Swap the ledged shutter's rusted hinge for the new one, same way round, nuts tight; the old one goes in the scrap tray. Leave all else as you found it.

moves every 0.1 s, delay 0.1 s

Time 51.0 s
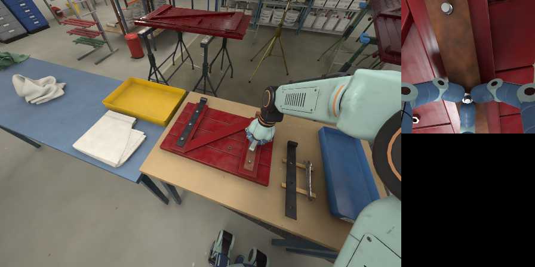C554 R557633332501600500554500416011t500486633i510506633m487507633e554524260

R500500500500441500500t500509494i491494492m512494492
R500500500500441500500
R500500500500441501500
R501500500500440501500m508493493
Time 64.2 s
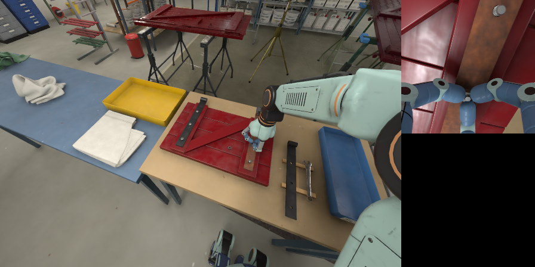C554 R557633332500600501592501461008t500488632i510506632m489506633e554523260

R500500500500441500500t500504498m506497497
R500501500500441501500t500505497i494497496m506497496
R501501500500442501500i493496496m507496496
R501501500500442500500t500505496i492496494m507496495
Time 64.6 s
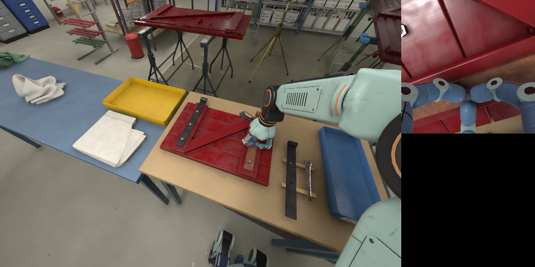C554 R557632332500600500587500549008t500488632i511505632m490506632e554523260

R500501500500441500500
R500501500500441501500t500506496i490496494m507495495
R501501499500441501500
R501501499500441500500t500507496i489496493m508494494
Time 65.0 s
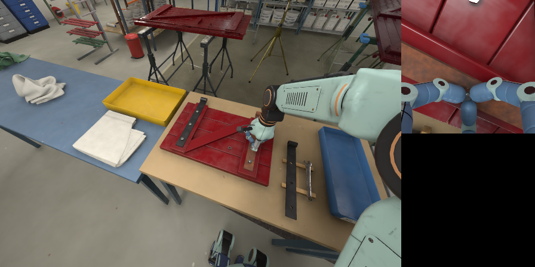C554 R557632332499600500517500599008t500488632i511505632m491506632e554523260

R501502499500441500500i488495492m508493493
R501502499500442501500
R501502499500442501500
R501502499500441500500
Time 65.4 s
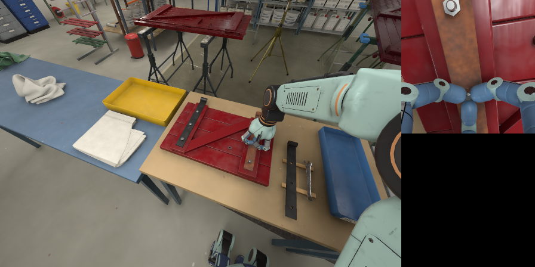C554 R557632332500600500442500581008t500488632i511505632m491507632e554523260

R501502499500441500500
R501502499500441500500
R501502499500442500500
R501502499500440500500
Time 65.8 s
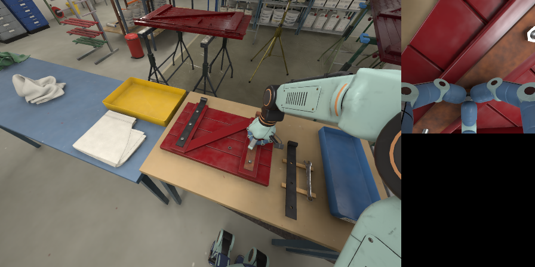C554 R557632332500600500400500494008t500488632i511506632m490507632e554523260

R501502499500445501500
R501502499500466501500
R501502499500488500500
hold
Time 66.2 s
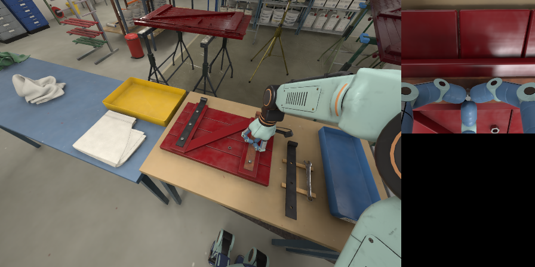C554 R557632332500600500423500436008t500488632i510506632m490507632e554523260

hold
R500500500500500500500
hold
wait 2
R501501500500502500500t500506496i490496493m508493494
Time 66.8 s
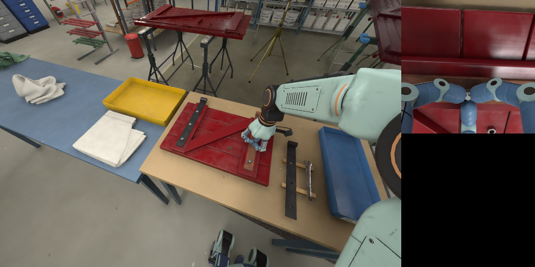C554 R557632332500600500424500435008t500488632i510505632m490507632e554523260

R502502500500506500500t500502499i496498498m503497498
R501503500499518500500t500499500i501500500m499500500
R501503500499531500500t500497500i503501500m498501500
R501502500500544500500t500495500i505503500m496502500
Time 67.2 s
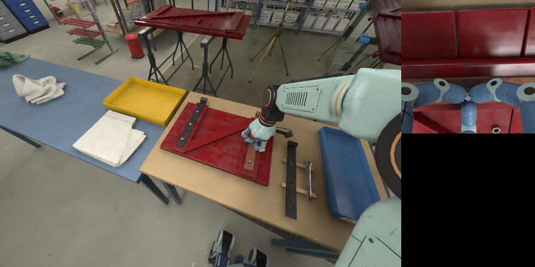C554 R557632332500600500413500450009t500488632i511505632m490507632e554524260

R501502500500555499500t500495500
R500501500500559499500t500497500m497501500
R500500500500560500500
R500499500500559500500
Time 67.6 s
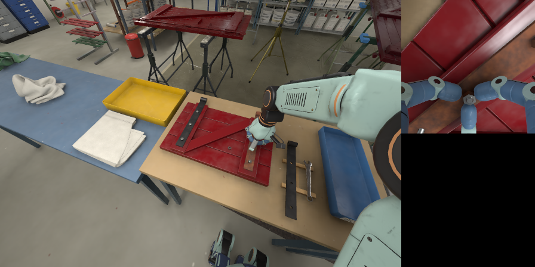C554 R558633332500600500402500519018t500483632i515508632m486509632e554524260

R500500500499559500500
R500500500499558500500
R500500500500559499500
R500500500500559499500
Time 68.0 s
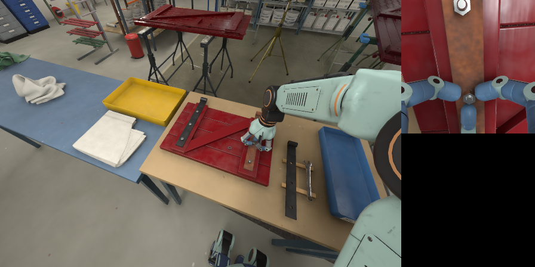C554 R558633332499600500454500589019t500483632i515508632m485509632e554524260

R500500500500559500500
R500500500500559500500
R500500500500559500500
R499500500500558500500
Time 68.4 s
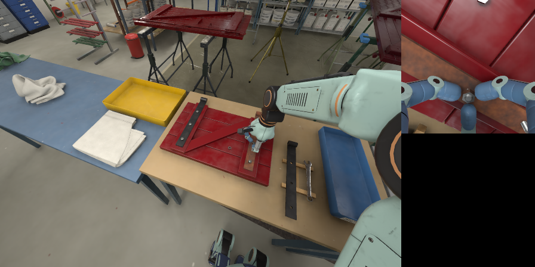C554 R558633332500600500541500591019t500483632i515508632m485509632e554523260

R500500499500558499500
R500500499499559499500
R500500500500559500500
R500500501500559500500
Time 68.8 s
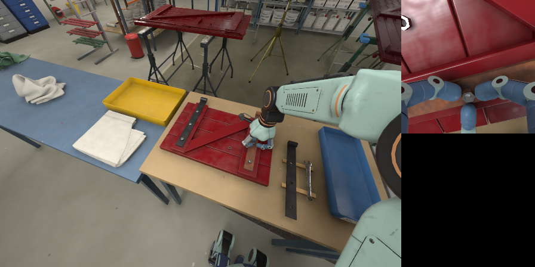C554 R557633332500600500599500515019t500483632i515508632m485509632e554523260

R500500500500560499500
R499500500500558499500
R499500500500559500500
R500500500500558500500
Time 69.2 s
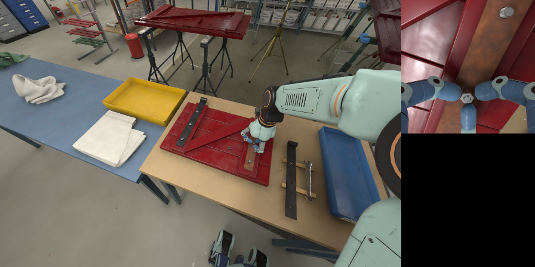C554 R557633332500600501572500431019t500483632i515508632m485509632e554523260

R500500500500554499500
R500500500500533499500
R500500500500511500500
hold
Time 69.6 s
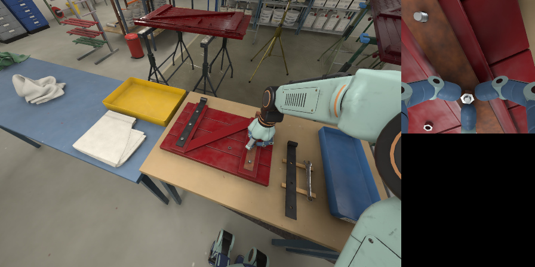C554 R557633332501600501519500402019t500483632i515508632m485509632e554523260

hold
R500500500500499500500t500505500i496498500m504497500
R500500500500495500500
R500500500500483500500i496498500
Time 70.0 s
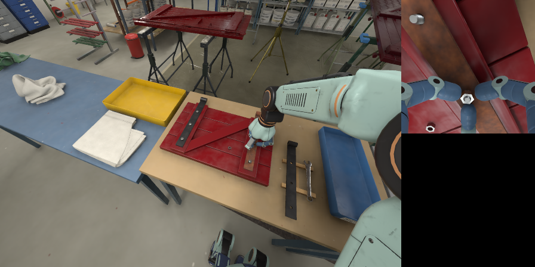C554 R557633332500600501518501402017t500484632i515508632m486509632e554523260

R500500500500469500500t500499500i496498500m504497500
R500500499500455500500i496498500m499500500
R500500499500446501500t500502498i497498497m504498497
R500500500500442501500t500507496i494496494m507497494
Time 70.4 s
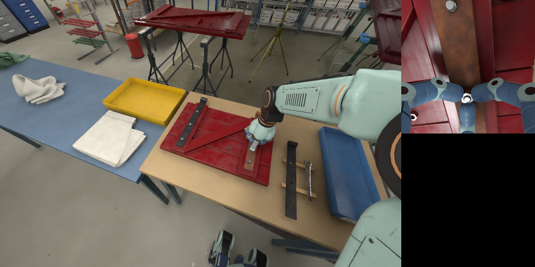C554 R557633332501600501558500419011t500485632i511506633m488506633e554523260

R500500500500440500500t500509495i491494491m511495492
R500500500500441500500m509495494
R500500500500441501500i491493492
R500500500500442501500
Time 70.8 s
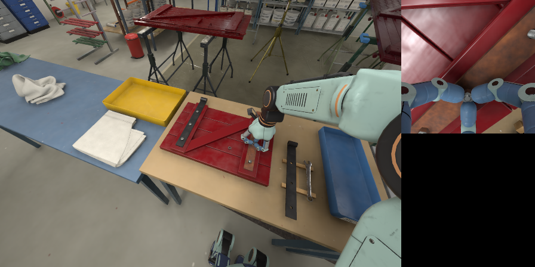C554 R557633332500600501600500495010t500486632i511507632m490506631e554523260

R500500499500442500500m508494494
R500500499500441500500
R500500499500441501500
R500500499500441501500
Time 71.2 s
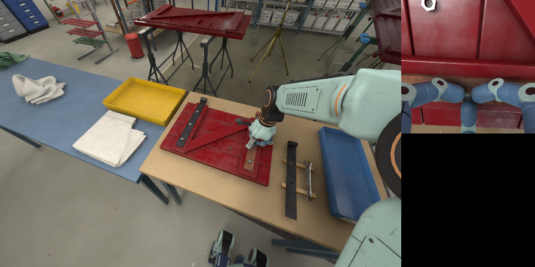C554 R557633332500600500567500574010t500487632i511507632m490507631e554523260

R500500499500441501500
R500500499500440500500
R501500499501441500500i491491492
R501500499500441501500
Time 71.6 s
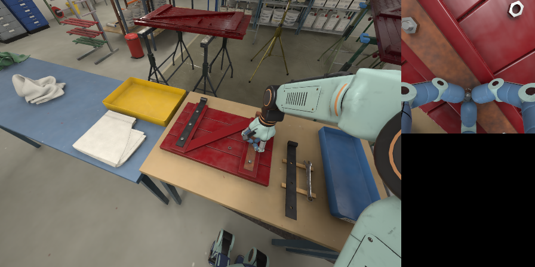C554 R557633332500600500484500599010t500487632i511507632m490507631e554524260

R501500499500440501500
R501500499500440500500
R501500499500441500500
R502500499500441500500
